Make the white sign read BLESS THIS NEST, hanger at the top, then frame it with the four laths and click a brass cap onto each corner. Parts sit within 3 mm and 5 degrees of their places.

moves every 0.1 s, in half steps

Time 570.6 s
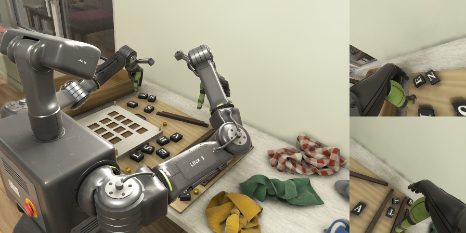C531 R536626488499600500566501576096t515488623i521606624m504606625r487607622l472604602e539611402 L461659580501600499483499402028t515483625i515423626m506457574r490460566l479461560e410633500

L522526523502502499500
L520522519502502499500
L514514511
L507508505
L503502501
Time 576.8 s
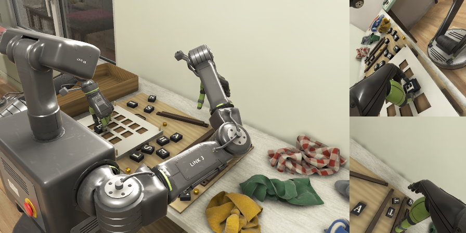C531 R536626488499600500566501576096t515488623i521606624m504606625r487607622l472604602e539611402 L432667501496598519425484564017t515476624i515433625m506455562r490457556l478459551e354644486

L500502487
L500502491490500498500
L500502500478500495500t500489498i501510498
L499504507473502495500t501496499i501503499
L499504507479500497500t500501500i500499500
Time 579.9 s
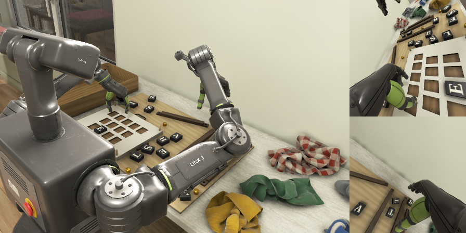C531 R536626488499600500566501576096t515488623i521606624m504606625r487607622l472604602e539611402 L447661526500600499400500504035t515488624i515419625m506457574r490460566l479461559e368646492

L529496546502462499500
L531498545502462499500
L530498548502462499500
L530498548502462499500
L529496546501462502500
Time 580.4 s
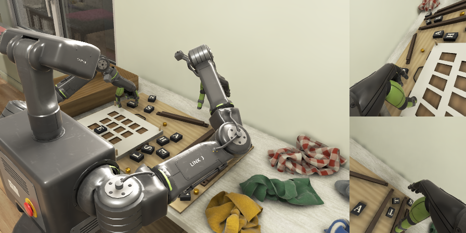C531 R536626488499600500566501576096t515488623i521606624m504606625r487607622l472604602e539611402 L455661540501600499405501468035t515488624i515419625m506457574r490460566l479461559e377646495

L531496545501462502500
L531498545502462499500
L530498548502462499500
L529498546502462499500
L529496546502460499500
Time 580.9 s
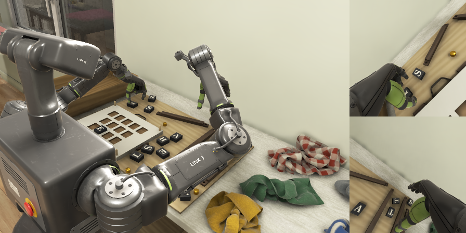C531 R536626488499600500566501576096t515488623i521606624m504606625r487607622l472604602e539611402 L463661554501600499423500436035t515488624i515419625m506457574r490460566l479461559e389645498

L529496546503460501500
L531496547503462501500
L531496547501462502500
L529496546501462502500
L529496546502462499500
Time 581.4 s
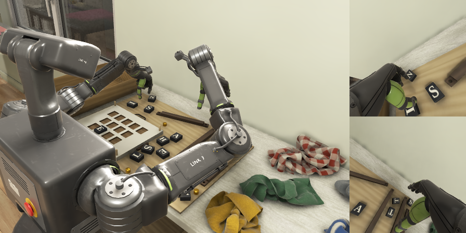C531 R536626488499600500566501576096t515488623i521606624m504606625r487607622l472604602e539611402 L471661568501600499451499413035t515488624i515419625m506457574r490460566l479461559e405639499

L530500548502462499500
L528504544501464502500
L524510537501468502500
L517514525503478501500
L507516510503490501500
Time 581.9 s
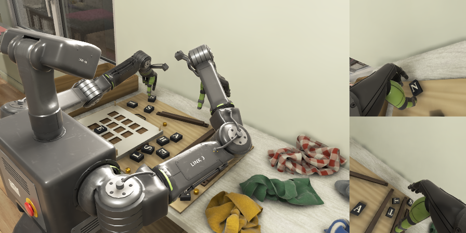C531 R536626488499600500566501575096t515488623i521606624m504606625r487607622l472604602e539611402 L478664579501600499479499402035t515488624i515419625m506457574r490460566l479461559e424628497

L500512500502496499500
hold
hold
hold
hold
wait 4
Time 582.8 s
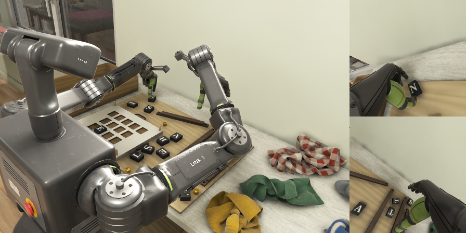C531 R536626488499600500566501576096t515488623i521606624m504606625r487607622l472604602e539611402 L478666579501600499481499402035t515488624i515419625m506457574r490460566l479461559e424629497

L499504494
L499512494
L498520496
L498524496t500493500i500506500
L500518496t500497500i500502500
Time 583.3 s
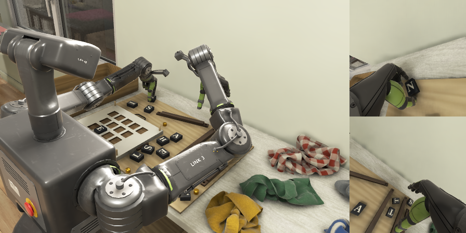C531 R536626488499600500566501576096t515488623i521606624m504606625r487607622l472604602e539611402 L478671579501600499481499402031t515485624i515421625m506457574r490460566l479461559e424631497

L500508496t500492500i500507500m500500499r500500499l500500499
Lt500496500m500500501r499500500l501500500
Li500505500
Lt500501500i500501500m500500501r500500501l500500501
Lt501495499i501506499m500500499r500500499l500500499
L498494496t501489498i501511498m500500497r500500497l500500497
L498486496t501485497i501513497
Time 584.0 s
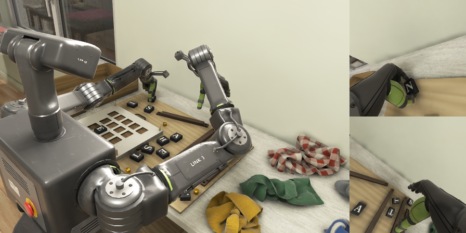C531 R536626488499600500566501576096t515488623i521606624m504606625r487607622l472604602e539611402 L478672579501600499481499402024t515481624i515427625m506457573r490460565l479461558e424632496

L498474496m500500497r500500497l501499497
L497458493t501485497i502514497m500500497r500500497l501499498
L490448485499502503500m500500497l501499498
L477458467499508503500m500500497r500500497l500500498
L462476449499510503500m500500497l500500498
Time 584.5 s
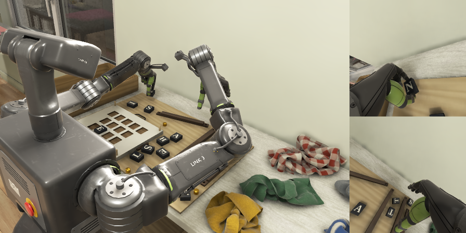C531 R536626488499600500566501576096t515488623i521606624m504606625r487607622l472604602e539611402 L476662576500600499479499402023t515480624i516427625m507457569r490460560l479460554e419632498

L453490438497512504500m500500497r500499497l500500498
L442492426496516506500e410542503
L434496414496518506500m500500497r500499498l500499498e402538498
L432500408496518506500e404532493
L432500408496520506500
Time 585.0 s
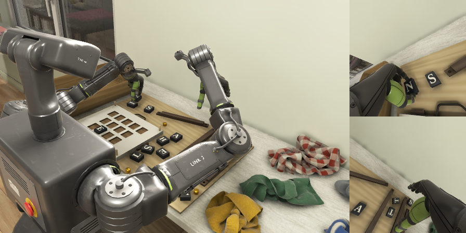C531 R536626488499600500566501576096t515488623i521606624m504606625r487607622l472604602e539611402 L460660556495600499465497406023t515480624i516427625m507456564r490459557l478459551e394644498

L432500408496520506500m500499499r500499499l500499499
L432498408497518508500
L433498410497518508500
L431498411496520506500m500499499r499498499
L431498411496520506500
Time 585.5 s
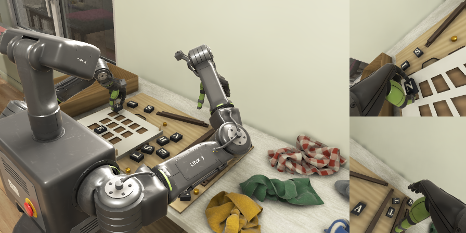C531 R536626488499600500566501576096t515488623i521606624m504606625r487607622l472604602e539611402 L441661532489599500449494414023t515480624i516427625m507455563r490458556l478458551e368646492

L431498411497518508500
L434498412497518508500
L437500419498516505500
L452506437498512505500
L469514453497510504500e450454469
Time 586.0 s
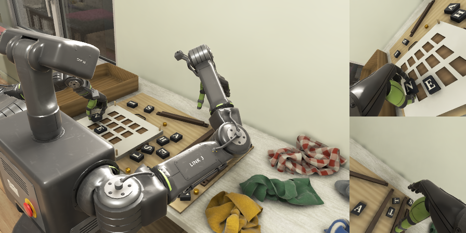C531 R536626487499600500565501576096t515488623i521606624m504606625r487607622l472604602e539611402 L424661511483598502437490423024t515480624i516427625m506455562r489457556l478458550e344632482

L483518475498506501500e474492477
L493516490e494520487
L498508496e505520496
hold
L501498497
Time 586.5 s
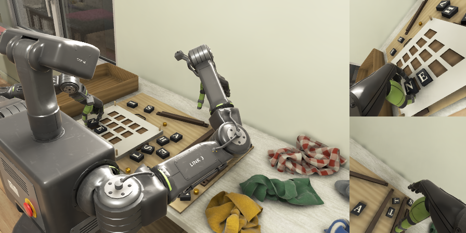C531 R536626488499600500566501576096t515488623i521606624m504606625r487607622l472604602e539611402 L422665508482598501435489425024t515480624i516427625m506455562r489457556l478458550e341633479

hold
hold
L502498499501498502500
L503502501
L503504501
L502506499
